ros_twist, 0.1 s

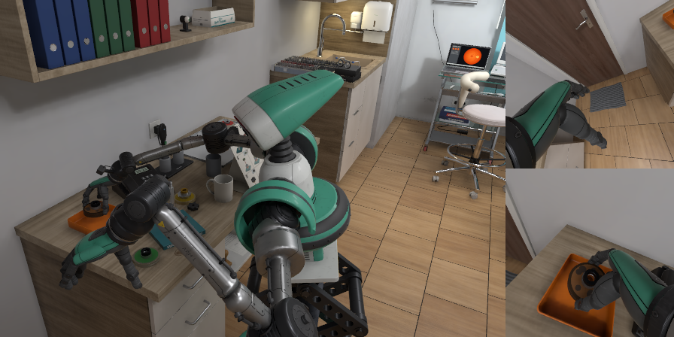R 757 -168 72, 12 34 -93, 94 -34 0, 82, tips 16 -1 125, 23 95 126, 7 96 125, -10 43 56, -22 42 51. L 354 480 373, 0 0 -100, -100 0 0, 96, tips 15 12 123, 21 -106 124, 4 -106 125, -13 -107 122, -28 -104 102. Base. Camera 12 1020 914, 12 -88 -46, -99 -15 3

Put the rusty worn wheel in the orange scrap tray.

right_twist: {linear: {x: 0.000, y: 0.000, z: 0.000}, angular: {x: 0.00, y: 0.00, z: 0.00}}
right_gripper: {position: 0.067}
right_thumb: {thumb_x: 0.000, thumb_y: 0.000, thumb_z: 0.000}
right_index: {index_x: 0.000, index_y: 0.000, index_z: 0.000}
right_middle: {middle_x: 0.000, middle_y: 0.000, middle_z: 0.000}
right_ring: {ring_x: 0.000, ring_y: 0.000, ring_z: 0.000}
right_little: {little_x: 0.000, little_y: 0.000, little_z: 0.000}
left_twist: {linear: {x: 0.000, y: 0.000, z: 0.000}, angular: {x: 0.00, y: 0.00, z: 0.00}}
left_gripper: {position: 0.096}
left_thumb: {thumb_x: 0.000, thumb_y: 0.000, thumb_z: 0.000}
left_index: {index_x: 0.000, index_y: 0.000, index_z: 0.000}
left_middle: {middle_x: 0.000, middle_y: 0.000, middle_z: 0.000}
left_ring: {ring_x: 0.000, ring_y: 0.000, ring_z: 0.000}
left_little: {little_x: 0.000, little_y: 0.000, little_z: 0.000}
cmd_vel: {linear: {x: 0.000, y: 0.000}, angular: {z: 0.00}}
